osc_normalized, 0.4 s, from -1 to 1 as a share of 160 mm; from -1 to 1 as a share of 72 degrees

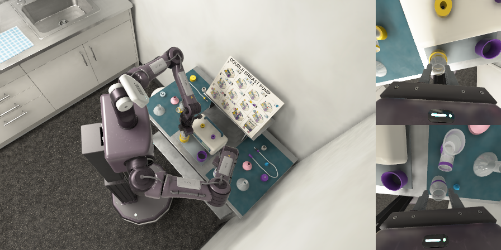R 505 -127 97, 0 0 -100, 66 -75 0, 51. L 354 147 106, 0 0 -100, 19 -98 0, 32. Base. Camera 130 -477 1553, 15 42 -90, 98 -21 7

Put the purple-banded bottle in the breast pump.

[0.000, 0.000, 0.024, 0.000, 0.000, 0.000, 0.44, 0.001, 0.002, 0.026, 0.000, 0.000, 0.000, 0.10, 0.000, 0.000, 0.000]
